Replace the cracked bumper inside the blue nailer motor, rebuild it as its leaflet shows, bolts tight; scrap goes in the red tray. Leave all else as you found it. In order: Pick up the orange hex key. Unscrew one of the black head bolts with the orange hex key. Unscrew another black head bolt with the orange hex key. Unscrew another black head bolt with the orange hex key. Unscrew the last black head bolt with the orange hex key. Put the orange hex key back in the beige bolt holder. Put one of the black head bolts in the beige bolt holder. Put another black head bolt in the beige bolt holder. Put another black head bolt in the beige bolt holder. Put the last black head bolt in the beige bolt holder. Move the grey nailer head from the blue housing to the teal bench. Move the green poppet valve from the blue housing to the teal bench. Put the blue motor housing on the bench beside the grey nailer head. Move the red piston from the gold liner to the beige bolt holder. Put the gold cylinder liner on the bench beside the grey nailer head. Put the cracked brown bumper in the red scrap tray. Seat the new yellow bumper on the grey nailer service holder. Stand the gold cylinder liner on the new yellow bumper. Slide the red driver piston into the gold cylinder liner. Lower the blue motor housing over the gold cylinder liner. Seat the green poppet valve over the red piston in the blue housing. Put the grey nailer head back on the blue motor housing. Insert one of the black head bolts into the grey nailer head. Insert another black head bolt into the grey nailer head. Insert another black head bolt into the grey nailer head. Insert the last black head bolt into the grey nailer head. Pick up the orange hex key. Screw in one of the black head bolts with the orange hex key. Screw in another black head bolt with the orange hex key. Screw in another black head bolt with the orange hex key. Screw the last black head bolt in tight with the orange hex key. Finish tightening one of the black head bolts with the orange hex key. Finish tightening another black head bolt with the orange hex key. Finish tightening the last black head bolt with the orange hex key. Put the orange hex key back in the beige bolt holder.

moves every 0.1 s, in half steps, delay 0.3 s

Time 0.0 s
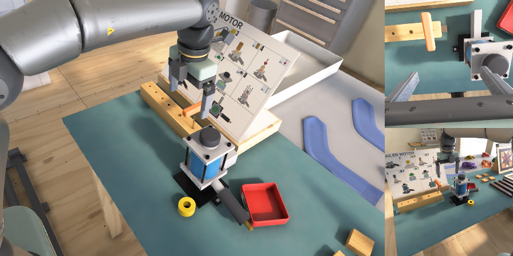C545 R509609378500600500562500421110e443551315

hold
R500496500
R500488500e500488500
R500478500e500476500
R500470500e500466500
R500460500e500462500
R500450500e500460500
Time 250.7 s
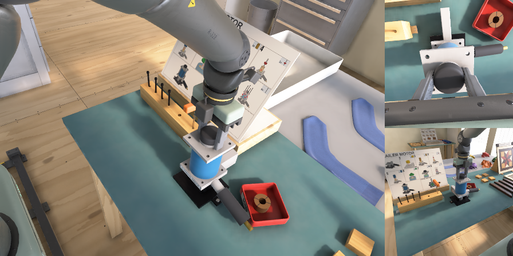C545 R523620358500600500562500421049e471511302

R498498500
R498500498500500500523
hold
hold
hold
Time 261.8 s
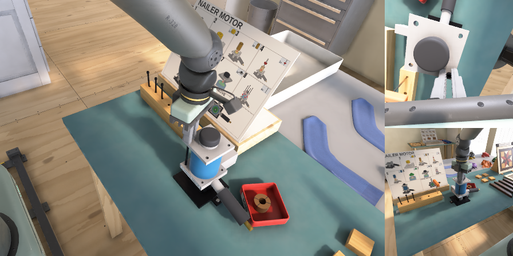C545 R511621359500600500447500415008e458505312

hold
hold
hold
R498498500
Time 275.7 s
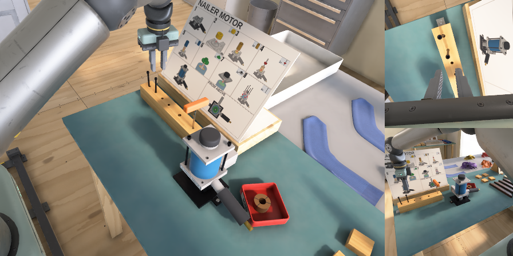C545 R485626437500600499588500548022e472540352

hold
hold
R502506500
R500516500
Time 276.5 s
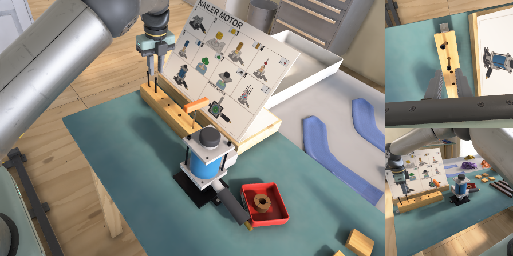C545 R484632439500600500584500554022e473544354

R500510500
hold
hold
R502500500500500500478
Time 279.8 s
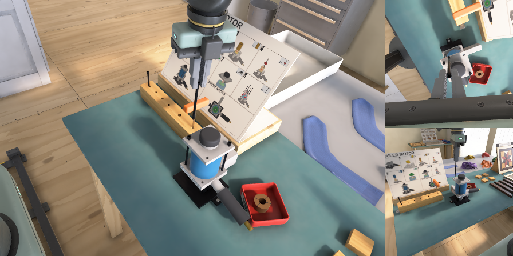C545 R513586365500600500594500535008e458503297

R515530462
R508536484
R502532496
R500518500
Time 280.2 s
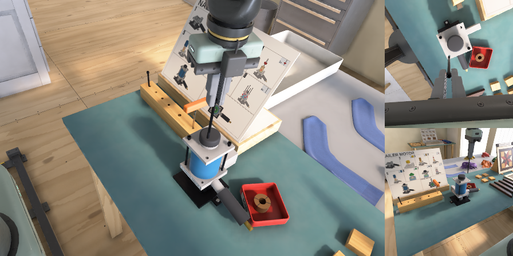C545 R520584347500600500595500531008e454501290

hold
hold
R500508502
R500518502498500502500
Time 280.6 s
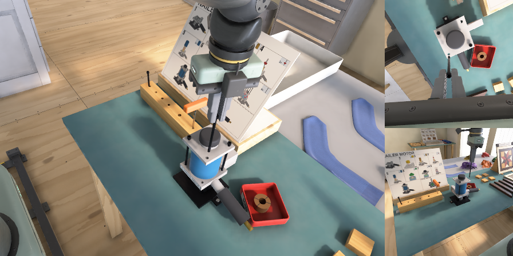C545 R521590345500600500595500531008e456502290

R500524502
R502526500500500500500
R500520498
R500514500
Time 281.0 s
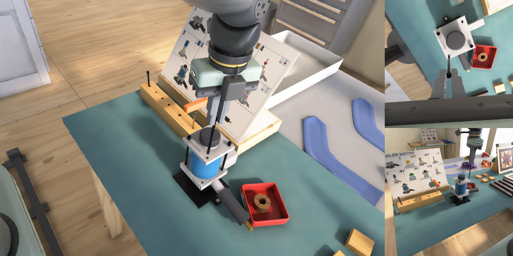C545 R521593346499600499595501531008e457502290

R500508500
hold
hold
hold
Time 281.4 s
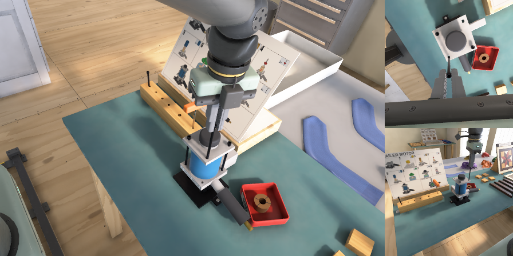C545 R521597345500600499595500531008e459503290

R500510502
R500524502
R500544500
R500560498
R500572498
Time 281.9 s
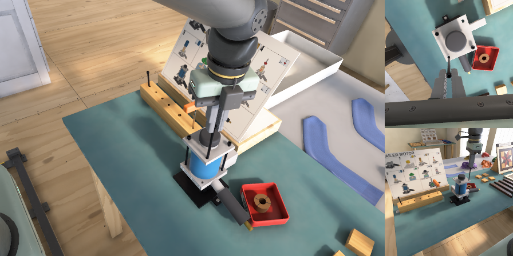C545 R521598345500600499595500531008e460504290

R500570500
R500556500
R500538500
R500526500
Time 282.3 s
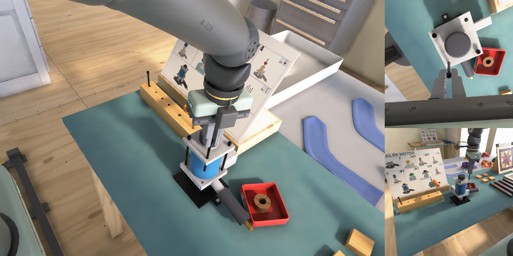C545 R521611345500600499595501531008e466507291

R500516500500506500500
R500508500500532500500
R500502500500560500500
R500502500500574500500e492496516
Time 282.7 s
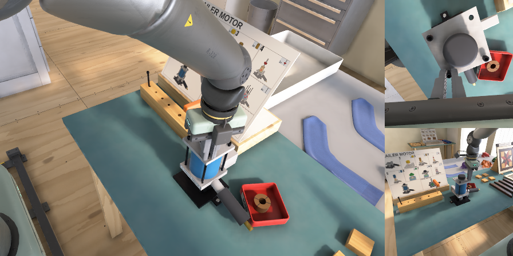C545 R521620345500600499595500531008e470510292

R500502500500578500500
R500502500500578500500
R500502500498572500500
R500496500500546500500
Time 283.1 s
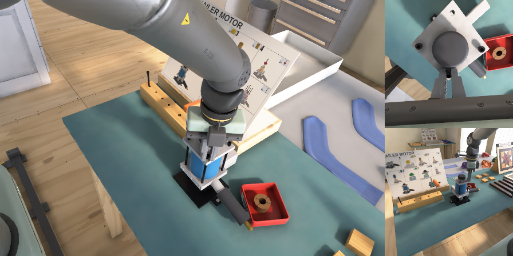C545 R521621345499600500600501494008e469509294

R500490500
hold
hold
R498500500
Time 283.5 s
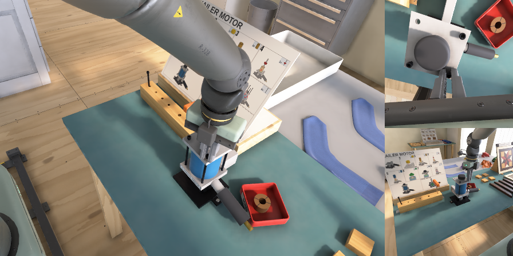C545 R521621345499600500585501448008e467508298

hold
hold
hold
R500500500
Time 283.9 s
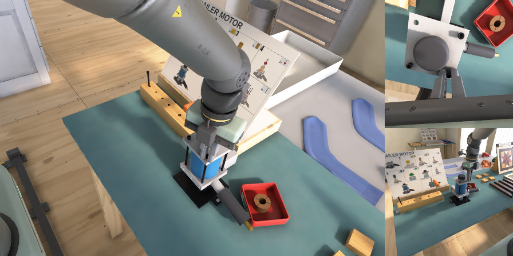C545 R521621345500600500585500447008e467508298

hold
hold
hold
R500500500500500500514
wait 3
R500496500
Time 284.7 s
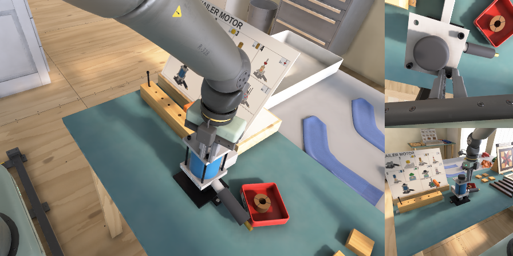C545 R521621345499600500585500447022e467508298

R500480500
R500460502
R498440504
R494436514500496502500
R483458540500490502500
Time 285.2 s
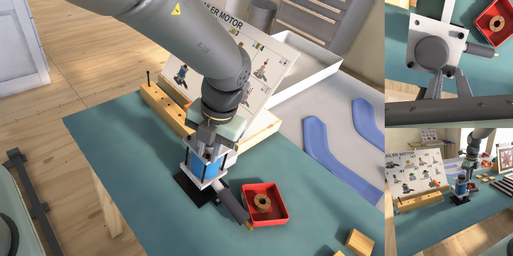C545 R521619345500600500585500447022e466507298

R474486565500484500500
R466506585500480500500
R462514593500478500500
R460518595500476500500
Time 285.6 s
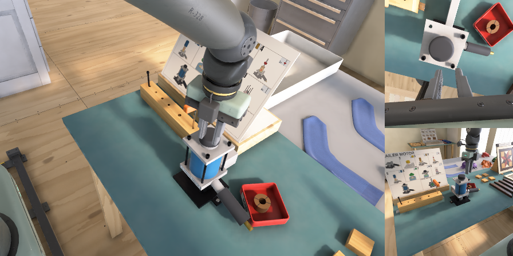C545 R519607350499600500586501450022e460504298

R460518597500476500500
R458518597500476500500
R460518597500476498500e525528547
R460518595502478498500
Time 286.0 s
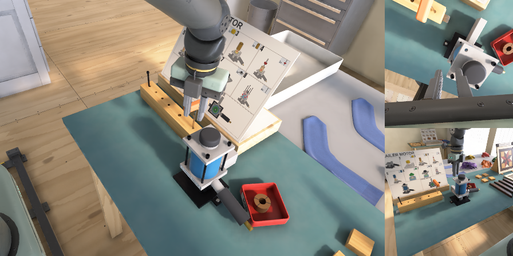C545 R511610369499600500594501465022e464507306

R462518595502478500500
R460518597500476500500
R460518597500476500500
R460518595502476500500
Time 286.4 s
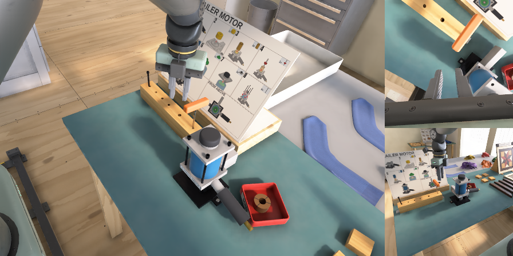C545 R502614390500600500598500482022e469513318

R460518595502476500500
R460518597500476500500
R460518597500478500500
R460518595502476498500
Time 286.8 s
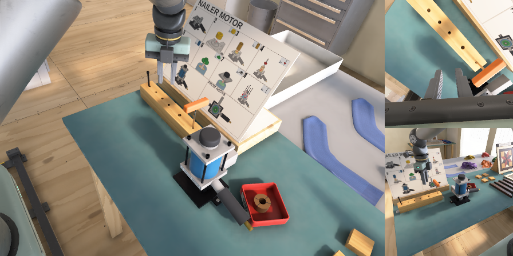C545 R493618411499600500600501500022e471521332

R462520593502476498500
R464524585500480500500
R472530569500484500500
R483532540502490500500
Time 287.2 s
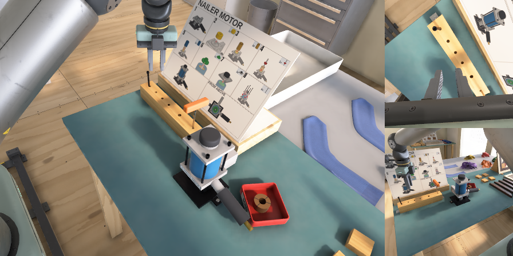C545 R484621432500600500598500518022e470533348

R494528516e504524512
R500516504
hold
hold
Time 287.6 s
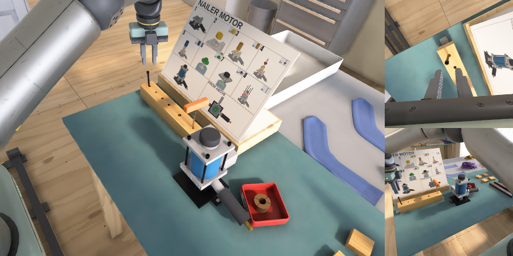C545 R477628447500600499595500530022e466545361

hold
hold
hold
R498506500500500496500
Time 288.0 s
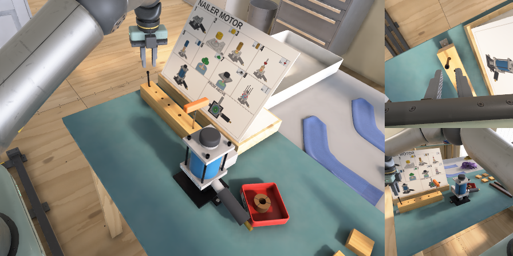C545 R477630448500600500595500530022e467546361

R496514500500500494500
R494526502500500494500
R496536500498500494500
R498532500
R500522500500500498500
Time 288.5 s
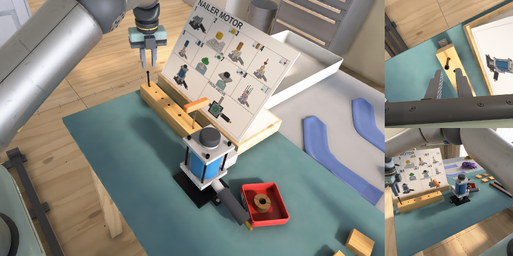C545 R477631448502600500595498530022e466546362

hold
hold
hold
R500500500500500500478
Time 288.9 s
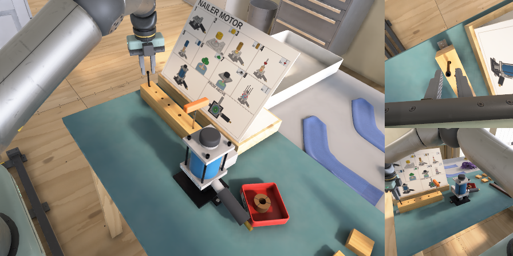C545 R477638448505600499595495530022e465548363

hold
hold
hold
R500494500500500502500
R502480500500500506500
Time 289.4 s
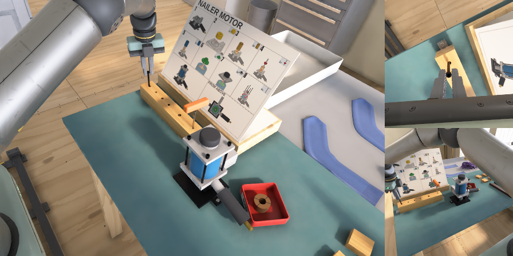C545 R477638448505600499595495530009e465548363

R506458500502500508500
R506434498502500506500
R508420490500500504500
R511414480
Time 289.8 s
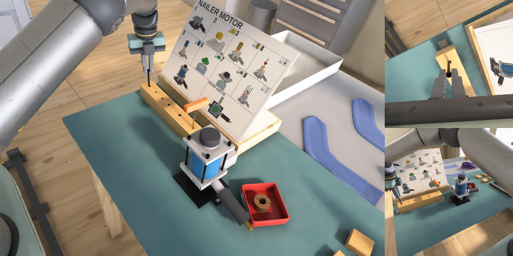C545 R477635448503600499595498530009e466548363

R525426457
R540446431e524446435
R550458415
R552462411
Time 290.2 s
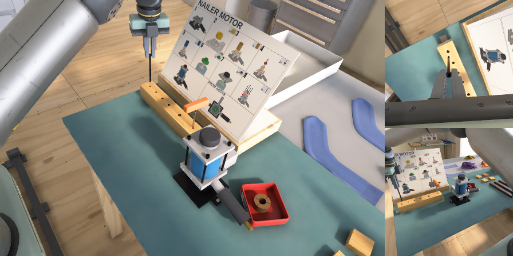C545 R479618445500600500595500531009e466541358

R550464411
R550466413
R552464411
R552462413
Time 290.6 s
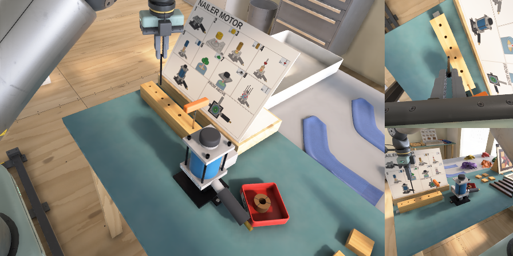C545 R490608426500600500595500530009e471528343

R550464413
R550464413e498472432
R552464411
R552464411
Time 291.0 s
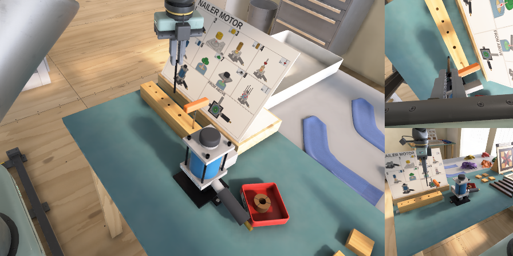C545 R502600407500600500595500531009e472519327

R550464413
R550464413
R548470419
R540482431
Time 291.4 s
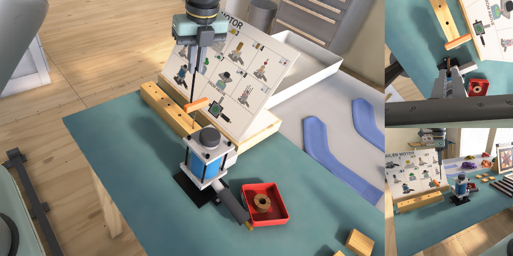C545 R513592387500600500595500531009e470512312

R529500451
R515518476
R504522494
hold
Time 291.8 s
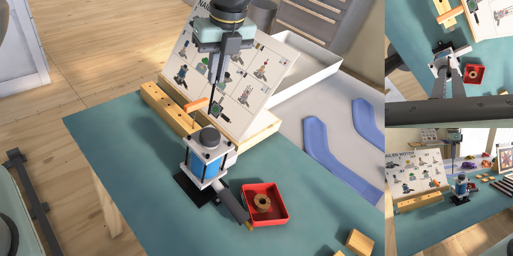C545 R523587371500600500595500530009e468509303

R500502498
hold
hold
R502508500
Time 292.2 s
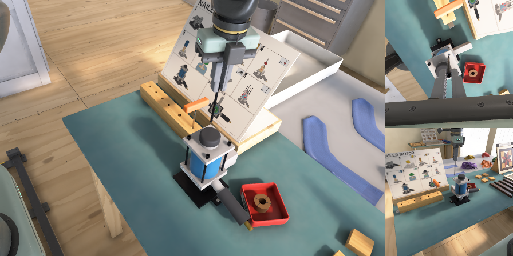C545 R524590369500600500595500531009e468509301

R502518500
R502524500
R500526502
R500522502
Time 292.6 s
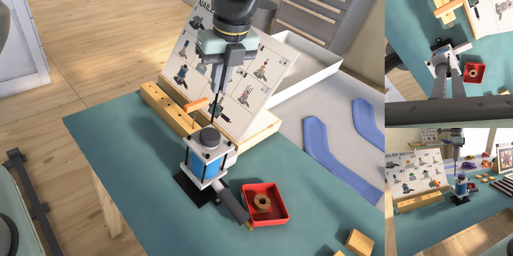C545 R524592369500600500595500531009e469509301

R500514500
R500506500e506502494
hold
hold
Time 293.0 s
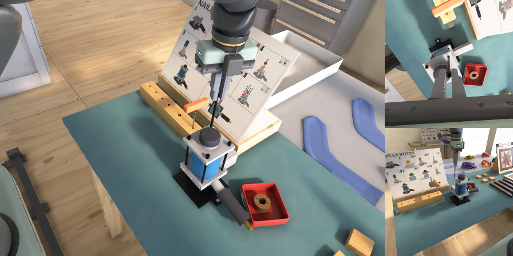C545 R524597369500600500595500530009e470510302

hold
R500510500
R500524500502500500500
R500546500
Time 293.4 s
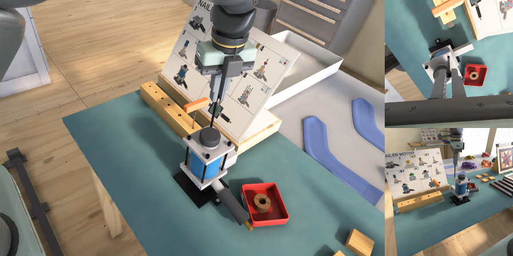C545 R524597369500600500595500531009e471511301

R500562500
R500570500
R500570500
R500556500
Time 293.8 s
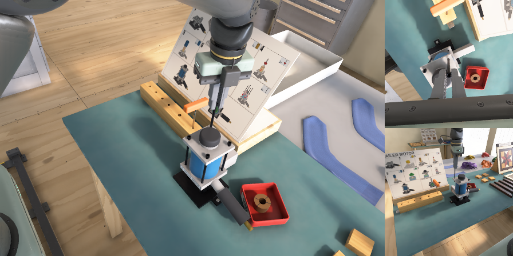C545 R524605369500600501595500530009e473512301

R500540500
R500524500
R500516500500506502500
R500508500500532502500
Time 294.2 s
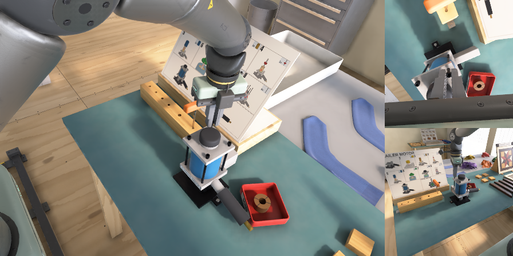C545 R524618369500600501595500531009e478516303

R502504500500560498500
R502504500500574498500
R502504500500578500500e488494516
R502504500498578500500
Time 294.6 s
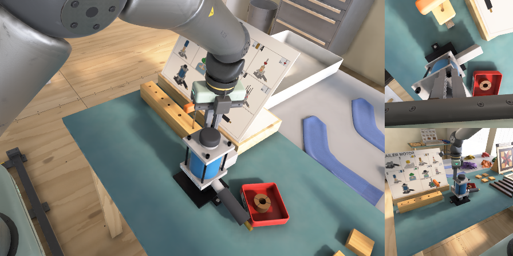C545 R524621369499600501599501514008e479517305

R502502500498572500500
R502496500500546500500
R504492500
R504490500
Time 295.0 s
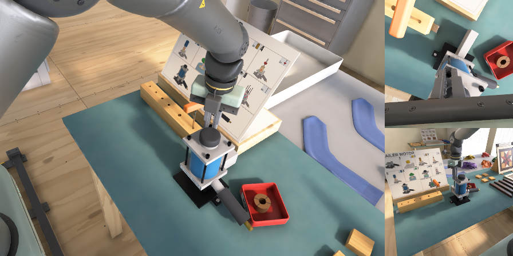C545 R524621369500600500591500459008e475515309

hold
hold
R500500500500500500500
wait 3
R500500500500500500514
hold
hold
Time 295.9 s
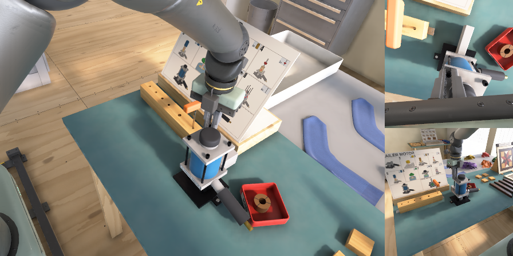C545 R524621369499600500585501447008e474515310

hold
R500492500
R502476500
R502456502
